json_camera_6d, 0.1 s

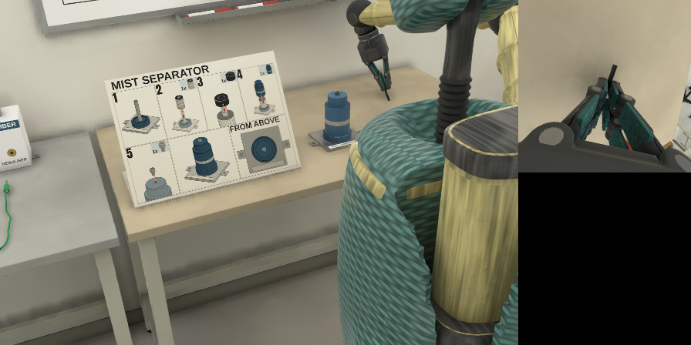R 397 -283 1794, 40 84 37, 88 -24 -40, 5. Base. Camera 700, -6 -87 -49
{"arm": {"position": [0.397, -0.283, 1.794], "rotation": [0.251, -0.485, 0.837, 0.882, -0.242, -0.405], "gripper": 0.005}, "base": [0.000, 0.000, 0.000]}

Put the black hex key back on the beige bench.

{"arm": {"position": [0.394, -0.277, 1.799], "rotation": [0.259, -0.490, 0.832, 0.915, -0.151, -0.374], "gripper": 0.000}, "base": [0.000, 0.000, 0.001]}
